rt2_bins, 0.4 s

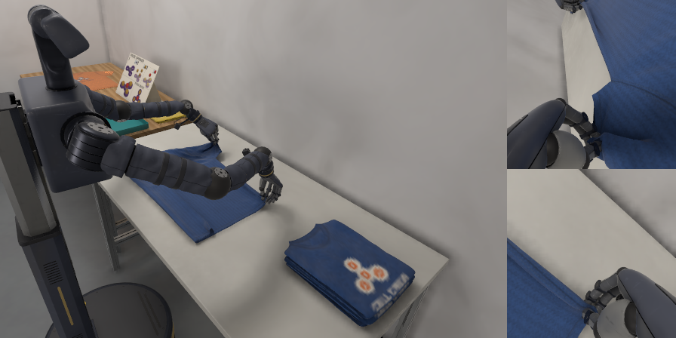R 658 -175 40, -30 -4 -95, 95 13 -30, 0, tips 18 47 121, 23 59 126, 4 55 124, -12 53 122, -28 54 109. L 697 335 60, 45 14 -88, -31 95 0, 0, tips 18 -44 122, 22 -57 125, 8 -53 123, -10 -43 56, -22 -42 51. Base. Camera -37 -1074 876, 49 70 -52, 83 -55 5

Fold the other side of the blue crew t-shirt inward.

0 135 129 123 128 130 128 255 128 128 128 128 128 128 128 128 128 128 128 128 128 128 128 146 129 110 128 129 120 255 128 128 128 128 128 128 128 128 128 128 128 128 128 128 128 128 128 128
